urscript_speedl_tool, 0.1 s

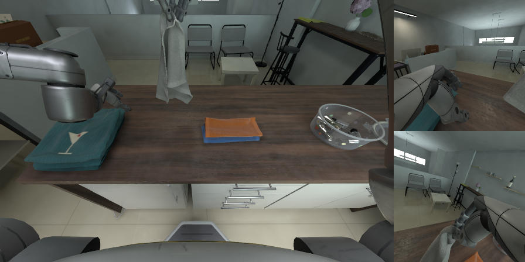R -67 60 507, -3 91 40, 69 -28 67, 1, tips 16 35 134, 26 51 135, 7 52 136, -11 51 132. L -289 314 427, 28 80 53, 70 21 -68, 59, tips 12 -13 134, 25 -88 135, 7 -89 135, -11 -89 131. Base. Head 0 49. Camera 1380, 0 75 66, 100 0 0

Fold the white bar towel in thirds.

speedl(in_tool([-0.001, -0.004, 0.004, 0.00, 0.00, 0.43]), a=5) # right
rq_move(255) # right
set_thumb([0.000, 0.000, 0.000]) # right
set_index([0.000, 0.000, 0.000]) # right
set_middle([0.000, 0.000, 0.000]) # right
set_ring([0.000, 0.000, 0.000]) # right
speedl(in_tool([0.001, 0.009, 0.018, 0.20, 0.19, -0.37]), a=5) # left
rq_move(109) # left
set_thumb([0.000, 0.000, 0.000]) # left
set_index([0.000, 0.000, 0.000]) # left
set_middle([0.000, 0.000, 0.000]) # left
set_ring([0.000, 0.000, 0.000]) # left
set_base([0.000, 0.000, 0.00])
set_head([0.00, 0.00])
